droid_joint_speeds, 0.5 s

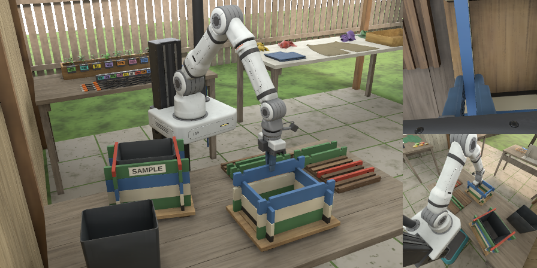R joints -2 38 106 0 37 -78, 585 15 180, -1 0 -100, 98 -18 -1, 11. Torso joints 597. Base. Camera 1488 -856 880, -77 49 -41, 55 83 -3

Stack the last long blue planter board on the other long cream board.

[0.00, 0.04, 0.00, 0.00, -0.04, 0.00, 1.00, 0.000, 0.000, 0.000, 0.000]
